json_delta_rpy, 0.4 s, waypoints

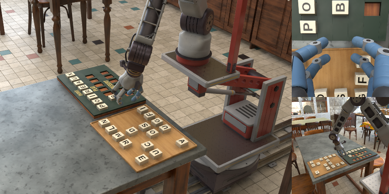R 755 140 73, 2 -36 -93, -100 -3 -1, 42, tips 18 -29 147, 18 29 146, -18 28 147, -18 -29 147. Base. Camera 1491 1342 936, -49 -70 -52, -83 55 4

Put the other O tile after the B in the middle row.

{"arm": {"position": {"x": -1.3, "y": 169.3, "z": -6.9}, "rotation": {"roll": 0.9, "pitch": 0.1, "yaw": 2.2}, "thumb": {"thumb_x": 0.0, "thumb_y": -0.1, "thumb_z": 0.0}, "index": {"index_x": 0.0, "index_y": 0.1, "index_z": -0.1}, "middle": {"middle_x": 0.0, "middle_y": 0.0, "middle_z": -0.1}, "ring": {"ring_x": 0.0, "ring_y": -0.2, "ring_z": 0.1}}, "base": {"forward": -0.1, "left": 0.0, "turn_left": 0.0}}
